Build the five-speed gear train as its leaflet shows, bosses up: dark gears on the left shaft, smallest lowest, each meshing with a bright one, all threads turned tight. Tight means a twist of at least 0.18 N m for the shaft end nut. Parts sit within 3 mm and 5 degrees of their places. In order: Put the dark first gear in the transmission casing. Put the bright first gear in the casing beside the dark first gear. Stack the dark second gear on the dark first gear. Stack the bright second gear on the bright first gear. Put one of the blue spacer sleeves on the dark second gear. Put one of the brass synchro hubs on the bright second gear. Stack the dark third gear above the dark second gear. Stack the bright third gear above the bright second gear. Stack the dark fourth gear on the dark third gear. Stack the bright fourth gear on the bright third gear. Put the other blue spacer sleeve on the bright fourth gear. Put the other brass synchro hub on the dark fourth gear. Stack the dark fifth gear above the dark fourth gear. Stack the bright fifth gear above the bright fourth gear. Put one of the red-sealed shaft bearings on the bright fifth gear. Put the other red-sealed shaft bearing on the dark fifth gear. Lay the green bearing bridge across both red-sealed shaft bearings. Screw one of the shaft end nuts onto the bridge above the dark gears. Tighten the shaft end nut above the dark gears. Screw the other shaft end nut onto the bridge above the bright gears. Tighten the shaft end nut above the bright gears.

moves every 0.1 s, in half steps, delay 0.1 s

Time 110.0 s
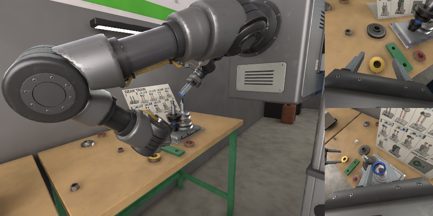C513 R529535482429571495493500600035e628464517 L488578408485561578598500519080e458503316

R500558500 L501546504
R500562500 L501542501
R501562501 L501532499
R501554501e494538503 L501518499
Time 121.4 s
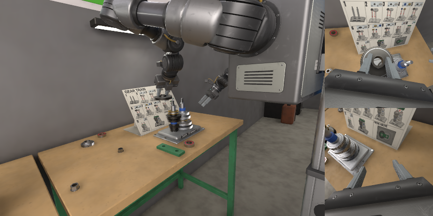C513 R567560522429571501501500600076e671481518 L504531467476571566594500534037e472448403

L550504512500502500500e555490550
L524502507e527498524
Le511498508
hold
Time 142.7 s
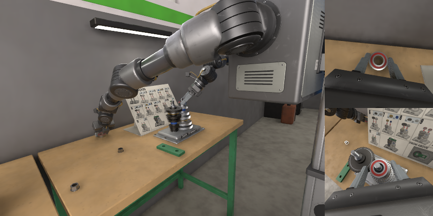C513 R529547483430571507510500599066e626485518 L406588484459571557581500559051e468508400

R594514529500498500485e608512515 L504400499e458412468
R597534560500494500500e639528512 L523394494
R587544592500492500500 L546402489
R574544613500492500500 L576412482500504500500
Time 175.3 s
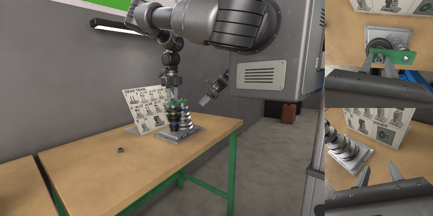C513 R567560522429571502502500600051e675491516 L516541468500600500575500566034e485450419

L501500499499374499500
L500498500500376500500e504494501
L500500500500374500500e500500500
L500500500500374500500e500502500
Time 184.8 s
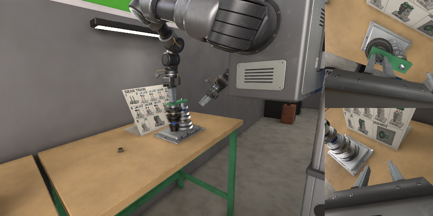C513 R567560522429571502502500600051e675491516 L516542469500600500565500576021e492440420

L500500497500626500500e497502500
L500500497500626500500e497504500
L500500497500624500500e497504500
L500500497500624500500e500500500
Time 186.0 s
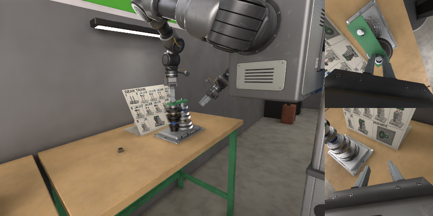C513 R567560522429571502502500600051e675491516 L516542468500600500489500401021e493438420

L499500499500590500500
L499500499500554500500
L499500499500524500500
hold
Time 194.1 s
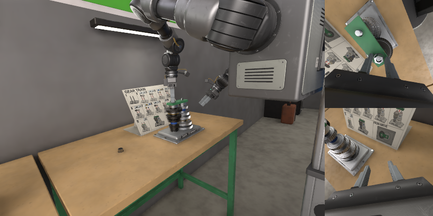C513 R567560522429571502502500600051e675491516 L516542468500600500504500400034e492439420

L501500499500376500500
L500500500500374500500
L500500500500376500500e489520500
L500500500500374500500
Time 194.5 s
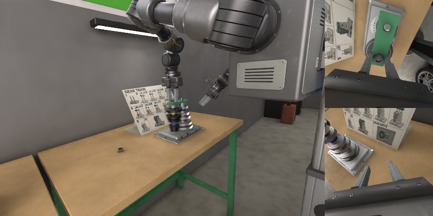C513 R567560522429571502502500600051e675491516 L516542468500600500577500437034e488445419

L500500500500374500500
L500500500500374500500
L500500500499376501500
L500500500500374500500e499510501
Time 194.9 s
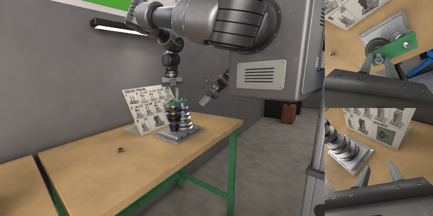C513 R567560522429571502502500600051e675491516 L516542468500600500599500517034e486450419

L500500497500376500500e500500500
L500498500500374500500e500500500
L501500499500374500500e500498500
L500502500500376500500
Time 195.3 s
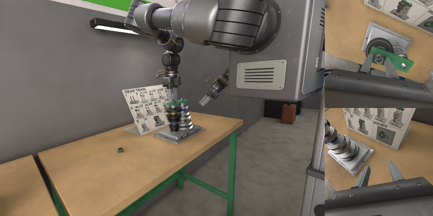C513 R567560522429571502502499600051e675491516 L516542468500600500552500585034e485451420

L500500500500376500500e499500499
L499500499500376500500e499500499
L500498500500374500500e501494499
L500498500500374500500e503496500
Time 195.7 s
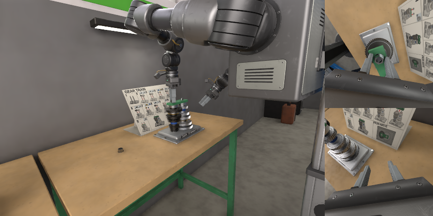C513 R567560522429571502502500600051e675491516 L516542468500600500471500596034e485451420

L500500500500374500500e500502500
L500500500500384500500e503494500
L500500500500398500500
L500500500500428500466
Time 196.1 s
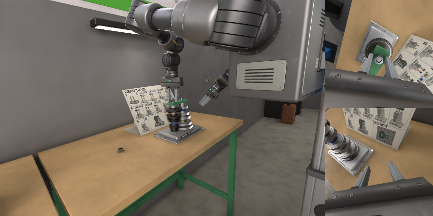C513 R567560522429571502502500600051e675491516 L516542468499600500411499545034e485451420

L500500497500462500500
hold
hold
L500500500
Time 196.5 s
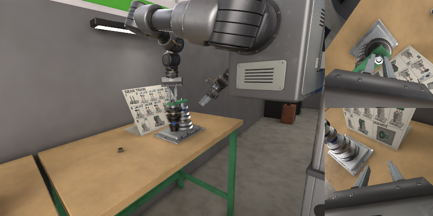C513 R567560522429571502502500600051e675491516 L516542468500600500402500522022e485452420

hold
L500500500500518500500e503492500
L500500500500548500500
L500500500500582500500
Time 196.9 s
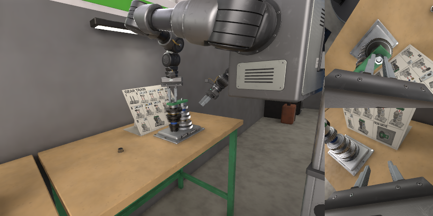C513 R567560522429571502502500600051e675491516 L516542468500600500404500529021e485452420

L500500500500608500500e511476500
L500500500500622500500
L501500499500628500500
L501500499500630500500e516476501
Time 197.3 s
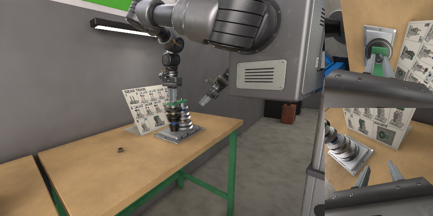C513 R567560522429571502502500600051e675491516 L516542468500600500448500585021e487447420

L501500499500630500500
L501500499500630500500e520474502
L501500499500628500500
L501500499500628500500e523472502
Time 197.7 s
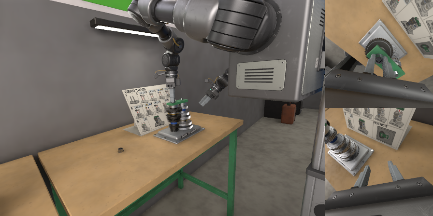C513 R567560522429571502502500600051e675491516 L515542468500600500533500595021e490443419

L501500499500628500500
L501500499500628500500e510490501
L500500497500628500500e497504500
L500500497500620500500
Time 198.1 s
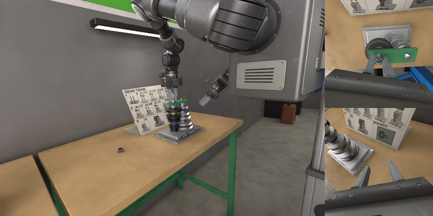C513 R567560522429571502502500600051e675491516 L516542469500600500593500536021e493438420

L500500497500604500500e501498501
L500500497500584500500e494506500
L500500497500566500500
L500500497500556500500
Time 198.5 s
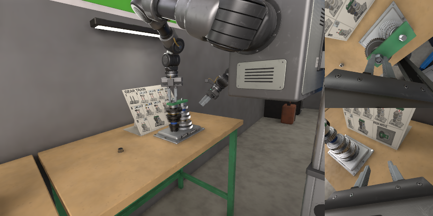C513 R567560522429571502502500600051e675491516 L516542469500600500596500470021e493439420

L500500497500552500500
L500500497500550500500
L500500497500550500500e496504499
L500500497500548500500e490512499
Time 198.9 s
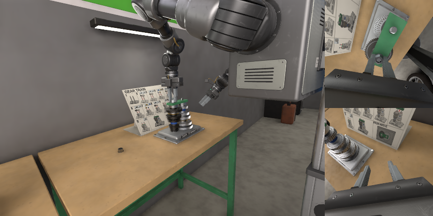C513 R567560522429571502502500600051e675491516 L516542469500600500579500439021e494438420

L500500497500548500500
L500500497500550500500
L500500497500550500500
L500500497500550500500e496504499
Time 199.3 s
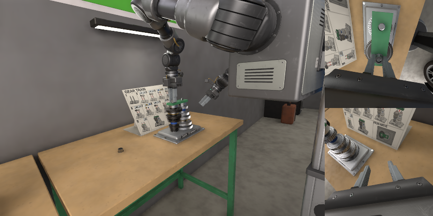C513 R567560522429571502502500600051e675491516 L516542469500600500554500416021e493439420

L499500499500550500500
L499500499500550500500
L499500499500550500500
L499500499500544500500
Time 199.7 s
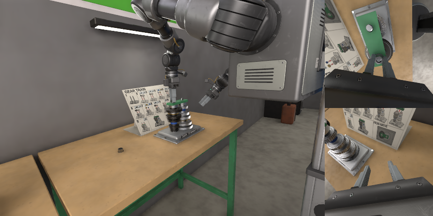C513 R567560522429571502502500600051e675491516 L516542468500600500524500403021e493439420

L499500499500534500500e496502499
L499500499500524500500
L499500499500490500500e503498500
hold
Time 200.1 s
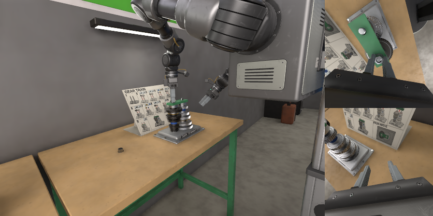C513 R567560522429571502502500600051e675491516 L516542468500600500505500400021e493439420

hold
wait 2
L500500500500496500514
hold
L500500500500498500500
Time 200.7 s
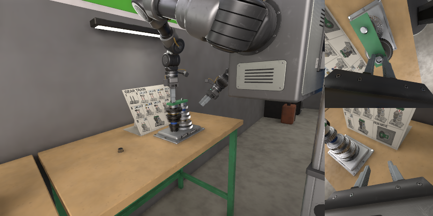C513 R567560522429571502502500600051e675491516 L516542468500600500512500401021e494438420

hold
hold
hold
L500488500500496500500
L499470499500492500500
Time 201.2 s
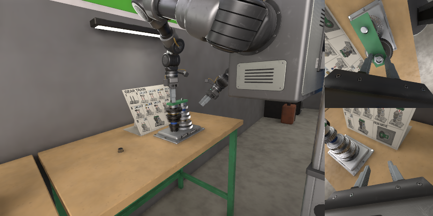C513 R567560522429571502502500600051e675491516 L516542468500600500513500401035e494438420

L493444496500474500500
L484424488500444500500
L466426475500418500510
L446442464500402500500
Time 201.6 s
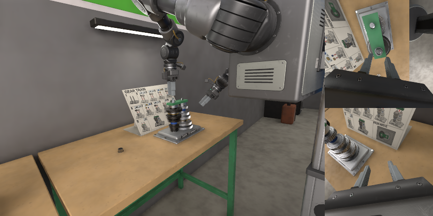C513 R567560522429570502502500600051e675491516 L514531467500600500538500407035e493433416

L431468459500398500500
L427492458500396500500
L429512459500394500500e447518457
L433522463499394499500
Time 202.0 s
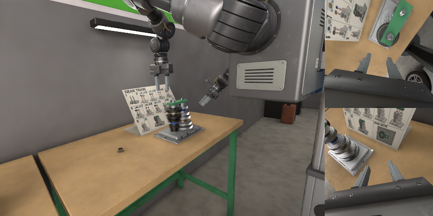C513 R567560522429571502502500600051e675491516 L501525459500600501588500453045e483431405

L439528466500396500500
L443532467499396501500
L444536469499396501500
L447538471500396500500e463538472
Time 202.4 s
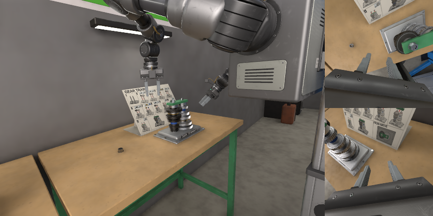C513 R567560522429571502502500600051e675491516 L489531452500600500597500523045e473437398

L450540471500394500500e464538471
L451542470500394500500e466542472
L451542473500396500500e468542472
L453544474500396500500e471542475
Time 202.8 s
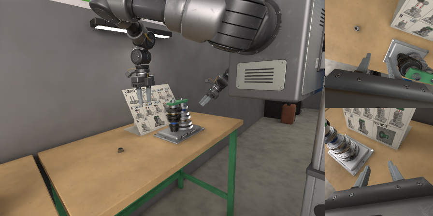C513 R567560522429571502502500600051e675491516 L479539447500600500558500581045e465445392

L454546473500396500500
L454548473500396500500
L456550471500396500500
L456552474500394500500
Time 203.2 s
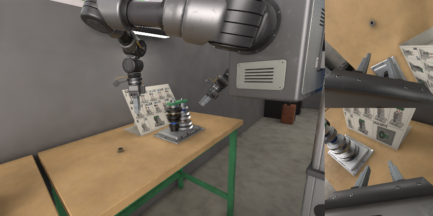C513 R567560522429571502502500600051e675491516 L470549442500600500491500600045e459454387

L456554474499396501500e481546476
L456558471499396501500e483546475
L454562470500394500500e484546473
L453566468500394500500
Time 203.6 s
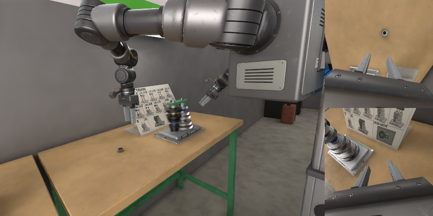C513 R567560522429571502502500600051e675491516 L461560436500600500428500569045e455464382

L453570468500400500500
L456572468500406500500
L461564471501422501500
L471550478501444501500
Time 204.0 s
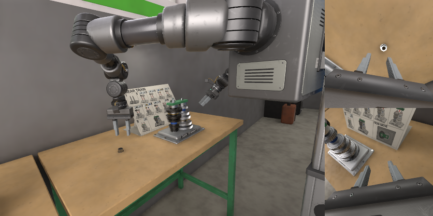C513 R567560522429571502502500600051e675491516 L452573430501600500400501509045e453475377

L483532486501466501500
L493514493500484500500
hold
L501500501
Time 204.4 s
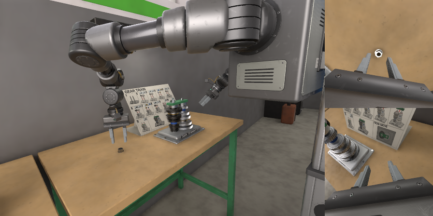C513 R567560522429571502502499600051e675491516 L448579428500600500401500488045e452481374

L501500501
hold
hold
L500512503500502500500
L500526503500504500489
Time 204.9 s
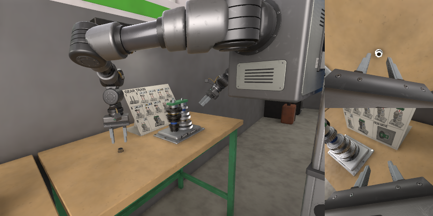C513 R567560522429571502502500600051e675491516 L449579428500600500401500488045e452481374

L500540503
L499546504
L499542501e506520511
L500532500
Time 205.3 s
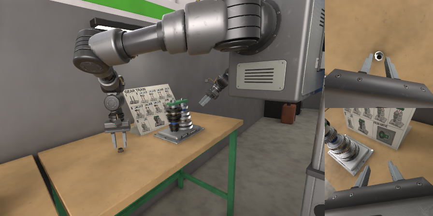C513 R567560522429571502502500600051e675491516 L448587429500600500401500490034e453485376

L501516499
hold
L500500500
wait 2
L500500500499500501466
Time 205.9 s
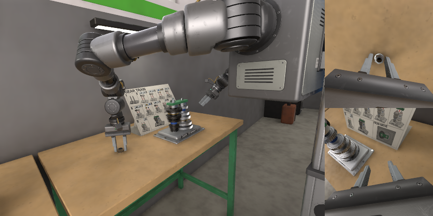C513 R567560522429571502502500600051e675491516 L448590429500600500401500490034e453487377

hold
L500498500500500500500
hold
hold
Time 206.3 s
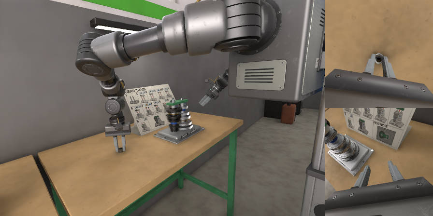C513 R567560522429571502502500600051e675491516 L448590429500600500401500490021e453487378

hold
L500488500
L500468500
L500436500
L501404501
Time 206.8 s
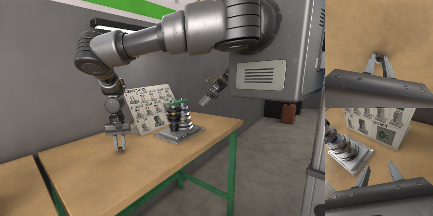C513 R567560522429571502502500600051e675491516 L448588429500600500401500490021e453486377

L513386507e494430486
L531382516e500424497
L556390531e510422521
L580406549e519430543
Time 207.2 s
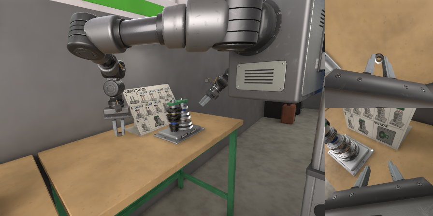C513 R567560521429571502502500600051e675491516 L451568430500600501401500490021e452473374

L596426562e532430567
L603436569499502499500e541436578
L606442572500504500500e545448580
L607448570500508500500e550460581
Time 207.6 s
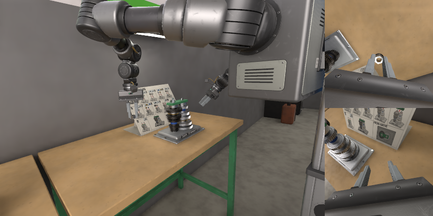C513 R567560522429571502502500600051e675491516 L468551441500600500401500490021e458460385

L609452571500510500500e561450584
L609452574499512499500e571448585
L609454574500512500500e574462582
L610456576501512499500e575474578
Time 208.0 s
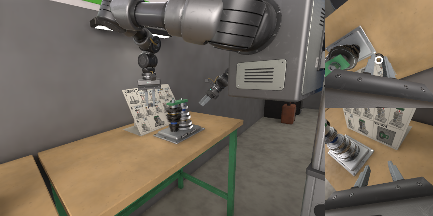C513 R567560522429571502502499600051e675491516 L489541455499600500400499496021e469450402

L609460574501512499500e581476575
L609460572500512500500e590474573
L609464569500510500500e600464566
L606468566e603470560
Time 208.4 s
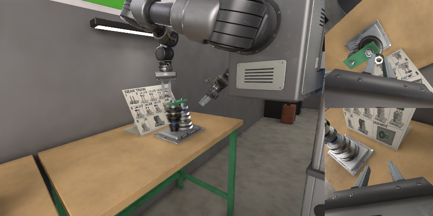C513 R567560522429571502502500600051e675491516 L510533470500600500400500504021e485445417

L589478555500504500500e587484548
L566490541e560500533
L537498525e534504519
L516500510501500499500e514502508
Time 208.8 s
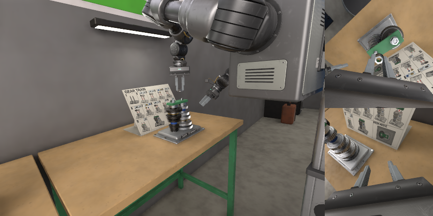C513 R567560522429570502502500600051e675491516 L529529481499600499400499508021e503441427

Le503498500
hold
hold
L497514500
